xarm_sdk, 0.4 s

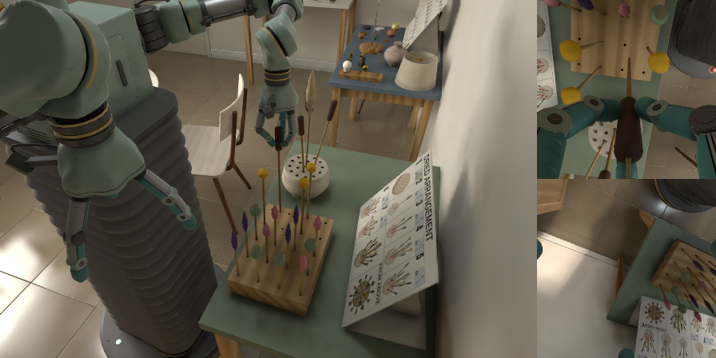R 432 -283 497, 0 0 -100, 0 100 0, 142, tips 0 -82 147, 71 41 147, -71 41 147. L 434 182 334, 6 -11 -99, -74 -68 3, 13, tips 0 16 145, 11 -7 144, -12 -7 144. Base. Camera 761 -485 862, -36 66 -66, 89 45 -4
right.set_servo_cartesian([432.0, -283.3, 497.2, 179.9, -0.2, 179.9])
right.set_gripper_position(850)
right.move_thumb(0.0, -81.8, 146.7)
right.move_index(70.7, 40.8, 146.7)
right.move_middle(-70.7, 40.8, 146.7)
left.set_servo_cartesian([433.5, 181.8, 333.5, 178.5, -7.0, -47.2])
left.set_gripper_position(76)
left.move_thumb(0.0, 16.5, 145.1)
left.move_index(11.2, -6.7, 144.4)
left.move_middle(-11.7, -6.7, 144.1)
base.move(0.0, 0.0, 0.0)

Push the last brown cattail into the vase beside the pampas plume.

right.set_servo_cartesian([431.0, -281.5, 497.9, 179.9, -0.2, 179.9])
left.set_servo_cartesian([374.6, 283.0, 358.3, 177.3, -11.9, -36.6])
left.set_gripper_position(0)
left.move_thumb(0.0, 7.8, 141.2)
left.move_index(0.9, -0.7, 138.8)
left.move_middle(-1.3, -0.8, 138.5)
base.move(0.0, 0.1, 0.0)
